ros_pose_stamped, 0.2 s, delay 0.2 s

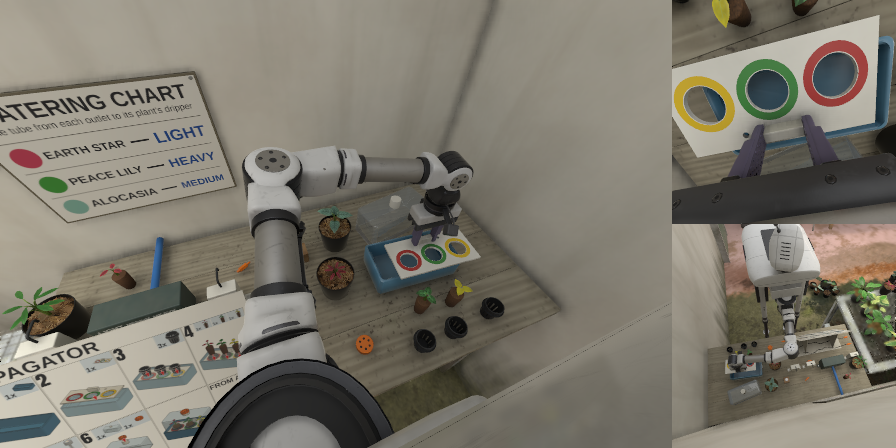R 567 -411 920, 0 0 -100, 9 100 0, 43. Base. Camera 244 -29 1466, 62 -24 -74, -36 -93 0
pose: {position: {x: 0.5667, y: -0.4109, z: 0.9204}, orientation: {x: 0.044, y: 0.999, z: -0.002, w: 0.002}}
gripper: {position: 0.0432}
base: {forward: 0.0000, left: 0.0000, turn_left: 0.000}

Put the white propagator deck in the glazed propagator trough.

pose: {position: {x: 0.5719, y: -0.4057, z: 0.9192}, orientation: {x: 0.042, y: 0.999, z: -0.002, w: 0.001}}
gripper: {position: 0.0332}
